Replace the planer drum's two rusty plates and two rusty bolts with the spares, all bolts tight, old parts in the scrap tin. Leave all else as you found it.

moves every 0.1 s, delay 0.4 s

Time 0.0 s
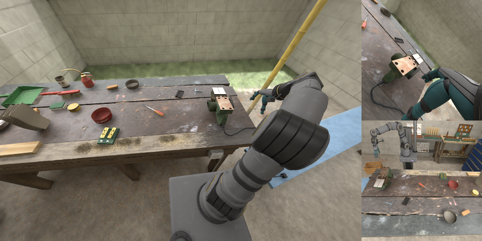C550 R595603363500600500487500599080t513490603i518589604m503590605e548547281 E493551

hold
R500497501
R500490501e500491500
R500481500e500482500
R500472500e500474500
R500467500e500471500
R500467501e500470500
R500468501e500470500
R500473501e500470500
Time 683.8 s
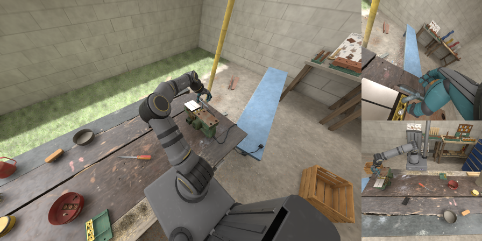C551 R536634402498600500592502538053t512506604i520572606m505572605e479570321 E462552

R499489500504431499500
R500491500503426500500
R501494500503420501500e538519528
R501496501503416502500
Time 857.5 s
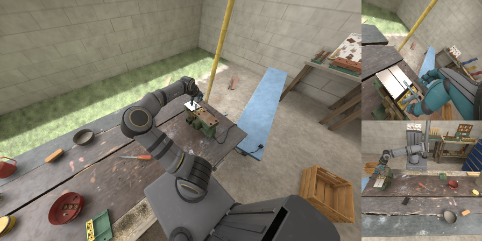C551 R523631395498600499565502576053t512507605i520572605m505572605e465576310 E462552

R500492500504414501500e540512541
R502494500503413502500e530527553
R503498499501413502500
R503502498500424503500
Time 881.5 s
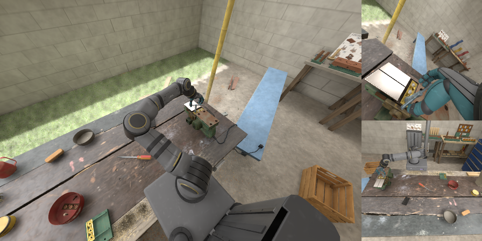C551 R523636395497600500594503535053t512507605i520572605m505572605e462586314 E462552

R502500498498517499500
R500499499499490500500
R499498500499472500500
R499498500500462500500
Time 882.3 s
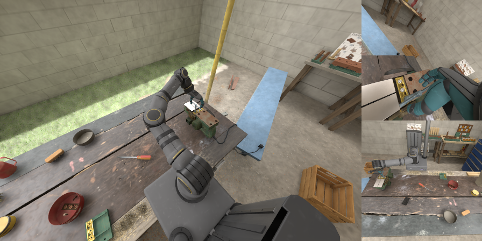C551 R524637395500600500591500458053t512507605i520572605m505572605e472599331 E462552

R499489498501417498500
R499490497501417498500
R500494496501418498500e576397467
R500497496501419499500e602408477
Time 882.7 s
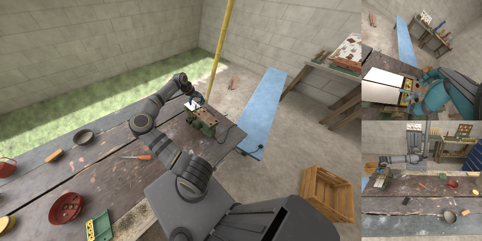C551 R524635395498600500598502521053t512507605i520572605m505572605e463594320 E462552

R500498497501418499500e606435490
R500495498502417500500
R500492500504415500500e562492524
R501491501504414501500e541512541
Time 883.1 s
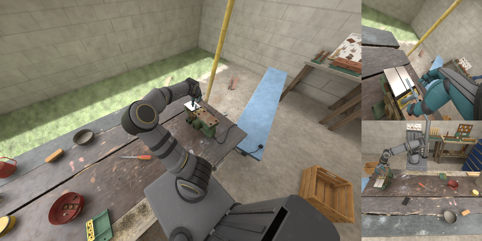C551 R523632394499600498547502588053t512507605i520572605m505572605e470567308 E462552

R502494500503413502500e531526553
R503497499501413502500e529536558
R504502498500424503500
R503507498499448503500
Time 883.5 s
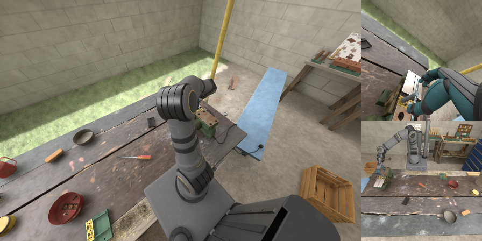C551 R523632393501600497465503593053t512507605i520572605m505572605e498552308 E462552

R502512498499472502500
R501516498
R500516499500507500500
R499512500500533500500
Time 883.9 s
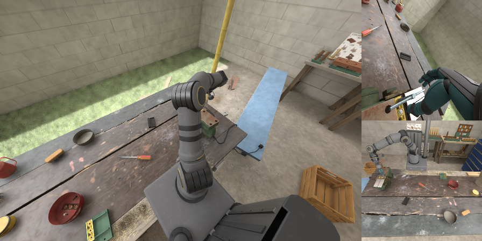C551 R523631393502600501406501534053t512507605i520572605m505572605e506560323 E462552

R498506502500558500500e480473467
R498502501500575500500e475466454
R498500501500582501500
R499500500500585501500
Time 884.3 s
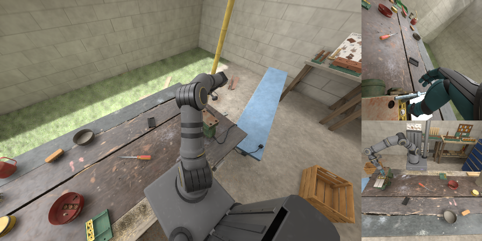C551 R524636393500600500403500523053t512507605i520572605m505572605e509565328 E462552

R500501500500585501500e463485457
R501502501500583500500
R500500503502581499500
R500496505503579498500
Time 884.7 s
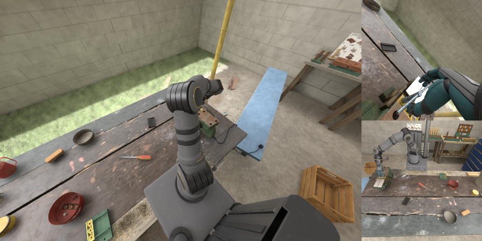C551 R523637394501600500443501582053t512507605i520572605m505572605e503557318 E462552

R499493506504579497500
R499492506503580497500e421607520
R500495504502583497500e453603530
R502498502500585497500e487585542
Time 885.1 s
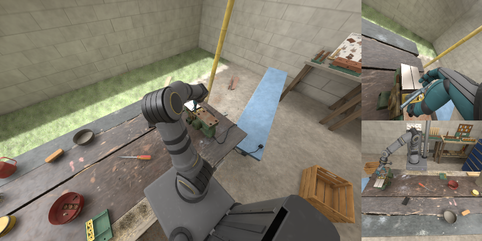C551 R523639393498600496526504597053t512507605i520572605m505572605e488555308 E462552

R503500501500587497500
R504501499499587498500
R504501498499583498500e551525557
R503501497498562498500
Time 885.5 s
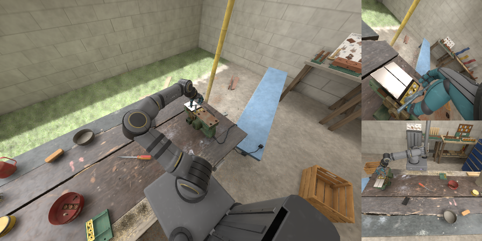C551 R523637395497600500588502547053t512507605i520572605m505572605e462583312 E462552

R503500497498538498500
hold
hold
hold
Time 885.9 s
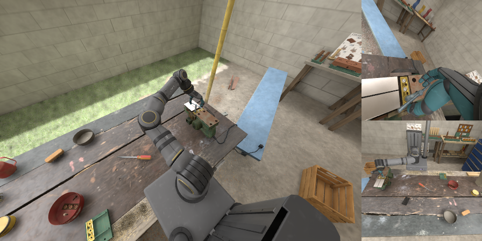C551 R524637395499600502592502462053t512507605i520572605m505572605e468598328 E462552

hold
hold
R499499501500475501500
R498497502500450501500
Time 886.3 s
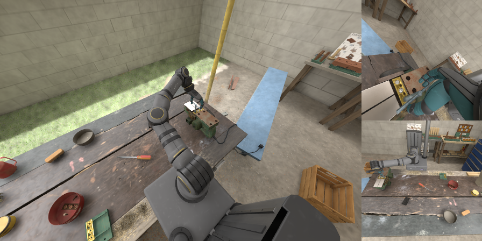C551 R525637394501600500581499441053t512507605i520572605m505572605e476600334 E462552

R497494501500428500500e451483451
R497491499500419499500e456472445
R498489498500415498500e470455444
R498488497501415498500e492433448
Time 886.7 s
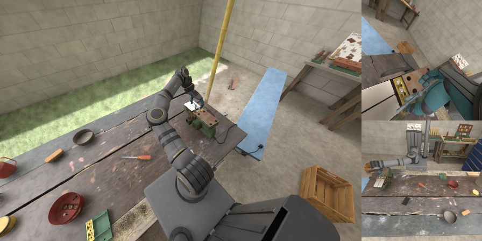C551 R524637395500600500586500449053t512507605i520572605m505572605e475600333 E462552

R499489497501415498500e521412454
R500491496501417498500
R501495496501418498500
R501498496501419499500e608416482
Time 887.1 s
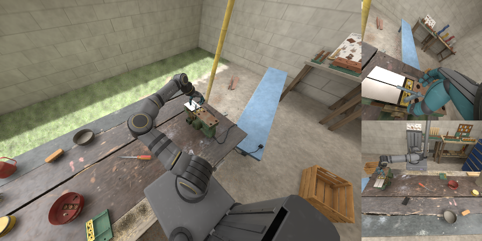C551 R523635395498600500596502529053t512507605i520572605m505572605e462593319 E462552

R500497497502418499500e601446496
R500494499503416500500
R500492500504414500500
R501493500503413501500
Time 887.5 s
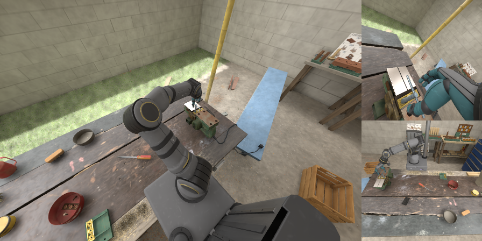C551 R523633394499600498540503592053t512507605i520572605m505572605e473565307 E462552

R502496500502413502500e529531555
R503499499500415502500e527539558
R503504498499434502500
R502510497499458502500
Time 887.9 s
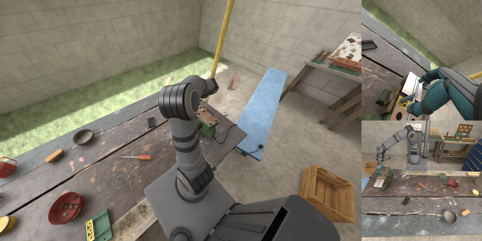C551 R523632393502600498456502590053t512507605i520572605m505572605e499552309 E462552

R501515497499480502500
R500518498499494501500
R499515500500518501500
R498510501500544500500e485481477
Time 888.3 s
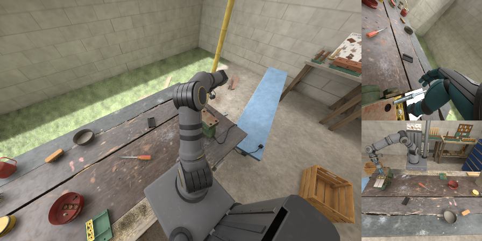C551 R523632393502600501404501529053t512507605i520572605m505572605e507561324 E462552

R498504501500566500500e478469461
R498501501500578500500e474466451
R499500500500583501500
R500500500500585501500
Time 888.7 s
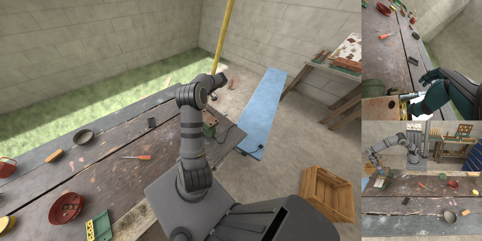C551 R523637393500600500404500527053t512507605i520572605m505572605e509565328 E462552

R500501500500585500500e456492463
R500501501501582500500e428518479
R500499504502580499500
R500495506503578498500
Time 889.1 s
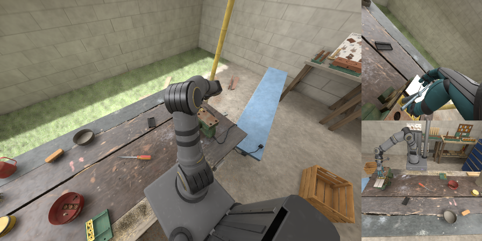C551 R523637394501600499451501587053t512507605i520572605m505572605e502556316 E462552

R499492506503579497500
R499493505502581497500
R500496503501584497500
R502499502500586497500e499576546
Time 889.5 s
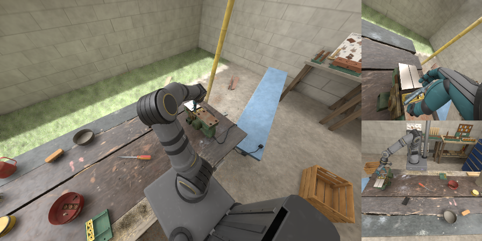C551 R523639393498600496533504594053t512507605i520572605m505572605e485557308 E462552

R504501500499587497500
R504502499499588497500
R504502497498576498500
R503501497498553498500
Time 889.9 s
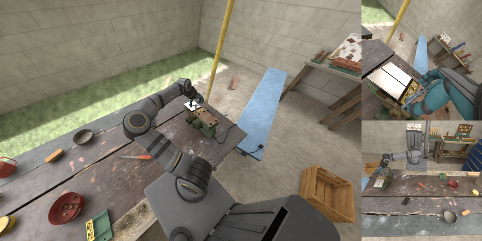C551 R523637395497600500592503539053t512507605i520572605m505572605e462585314 E462552

R502499498498517499500e514505512
R500498499499477500500
R498496500499446500500
R497493500500427500500e454481449
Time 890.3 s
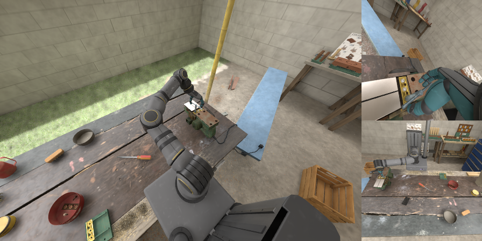C551 R524637395499600502589501455053t512507605i520572605m505572605e470598329 E462552

R497490499500418499500e462466445
R498489498500415498500e478447445
R499488497500414498500e503424450
R500490496501416497500e534405457
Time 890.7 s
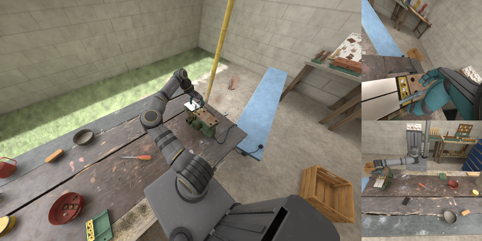C551 R524637395499600501596501473053t512507605i520572605m505572605e470599329 E462552

R501493496501417498500e570396466
R501497496501418498500e599403475
R500498497501418499500e609427487
R500496498502417499500
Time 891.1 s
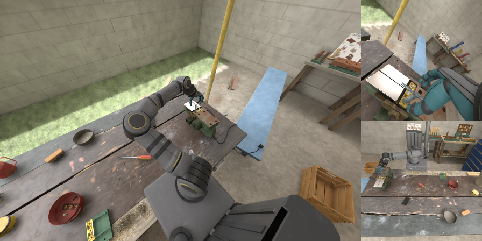C551 R523633395498600499582502557053t512507605i520572605m505572605e462585314 E462552

R500492500503415500500e568487520
R501491500504414501500e544508537
R501494500503413502500e532524551
R502497499502413502500e529534557
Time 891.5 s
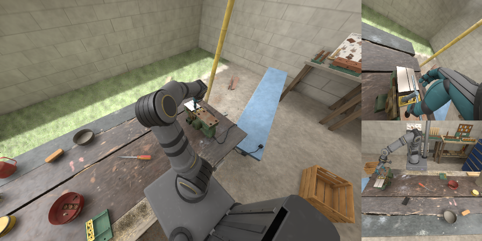C551 R523634393499600496512504599053t512507605i520572605m505572605e485556306 E462552

R503501498500421503500
R503506498499443502500
R502512498
R501516498
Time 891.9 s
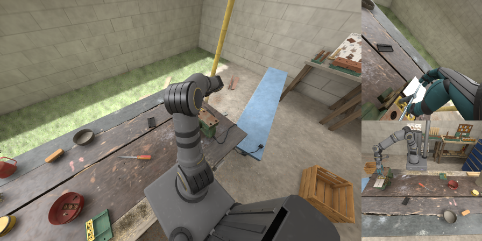C551 R523631394502600500430502572053t512507605i520572605m505572605e502554314 E462552

R500517499
R500513499
hold
hold
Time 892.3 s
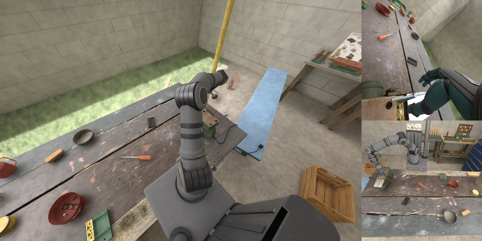C551 R523633393501600501402501521053t512507605i520572605m505572605e508564327 E462552

hold
hold
R499500501500525500500
R498500501500550500500e483474471
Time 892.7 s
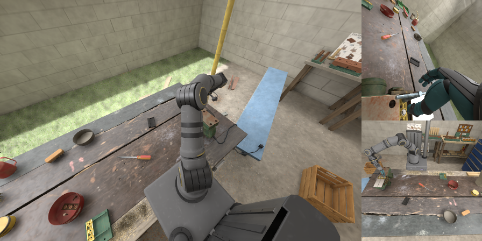C551 R524637393500600500402500519053t512507605i520572605m505572605e509566329 E462552

R497499501501571500500
R498499501501581501500
R499500501500584501500e474470447
R500501500500585501500
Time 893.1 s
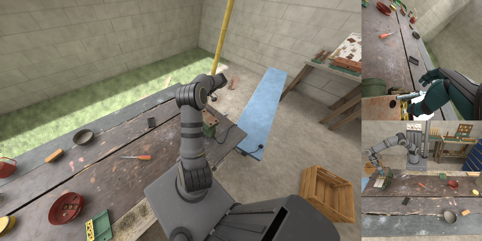C551 R523637393501600500404501528053t512507605i520572605m505572605e509565328 E462552

R500501500500584500500e449498467
R500501502501581500500
R500498504502579499500
R500494506503578498500
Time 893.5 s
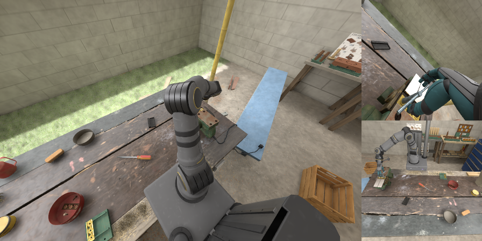C551 R523637394500600499455501589053t512507605i520572605m505572605e502555315 E462552

R499492506503579497500
R499494505502582497500e440607527
R500497503501585497500e473594537
R502500501500587497500
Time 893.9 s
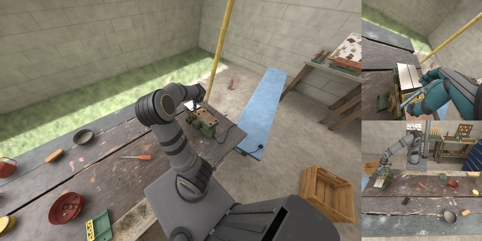C551 R523639393498600497537504593053t512507605i520572605m505572605e484558308 E462552

R503502500499587497500
R504502498498587498500e548532558
R504501497498571498500
R504500497498547498500
